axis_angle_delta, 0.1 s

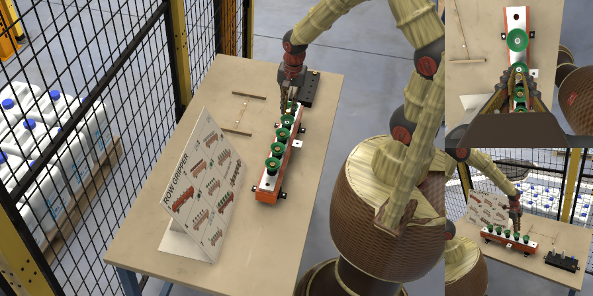R 469 -85 1010, 1 -1 -100, -94 -33 0, 16. Base. Camera -142 1054 2136, 44 -54 -72, -79 -61 -2

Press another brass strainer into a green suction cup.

position: 0.0 0.1 -0.1; rotation: 1.00 -0.09 0.02 0.3; gripper: 0.8
base: 0.0 0.0 0.0
